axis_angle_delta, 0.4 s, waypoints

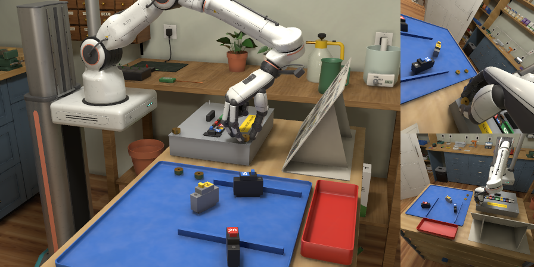R 637 -165 96, 0 1 -100, -83 -55 -1, 17, tips 22 46 176, 33 85 178, 9 85 177, -14 57 87, -30 57 78. Base. Camera 953 -1416 599, -32 88 -36, 94 34 -2

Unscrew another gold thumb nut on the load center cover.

position: 0.0 -0.1 0.1; rotation: -0.01 0.00 1.00 47.8; gripper: 0.1; thumb: 0.0 1.0 -0.2; index: -0.1 -0.5 -0.1; middle: 0.0 -0.3 -0.1; ring: -0.1 0.1 -0.5; little: 0.0 0.2 -0.4
base: 0.0 0.0 0.0
